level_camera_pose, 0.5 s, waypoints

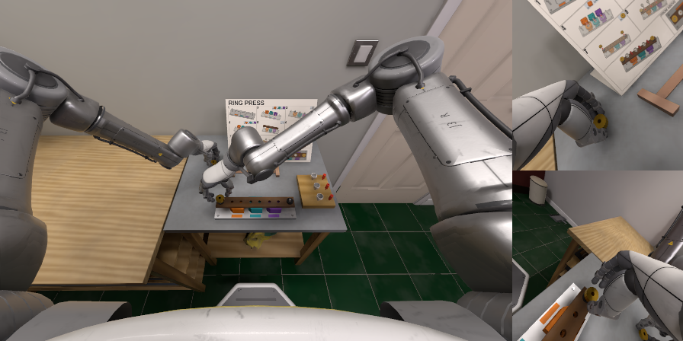R -127 510 313, -2 100 2, -98 -1 -21, 34, tips 14 25 134, 26 75 136, 6 76 135, -11 46 62. L -202 591 548, -1 100 0, -26 0 -97, 25, tips 15 -29 134, 26 -70 136, 7 -70 136, -11 -44 71. Base. Head 0 50. Camera 608, 0 77 64, 100 0 0
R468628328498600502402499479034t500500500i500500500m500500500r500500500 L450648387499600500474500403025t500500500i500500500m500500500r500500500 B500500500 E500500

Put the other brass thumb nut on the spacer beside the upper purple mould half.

R486623330498600501401499484039t500498500i499503500m501502500r500497508 L460640380500600500457500410006t503471490i498514495m499515493r500500494
